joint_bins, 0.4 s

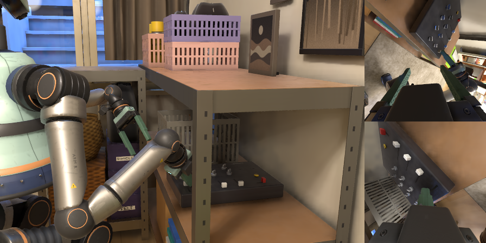R joints -19 18 36 130 46 -81 89, 371 -390 71, 67 10 -74, -73 23 -64, 0. L joints 64 5 -69 82 88 -67 66, 397 -173 149, -17 -68 -71, 7 -73 69, 80. Torso joints 19. Camera -472 -894 473, 83 52 -21, 53 -85 0

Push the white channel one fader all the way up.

133 128 120 129 120 127 133 1 128 128 128 128 128 128 128 255 128
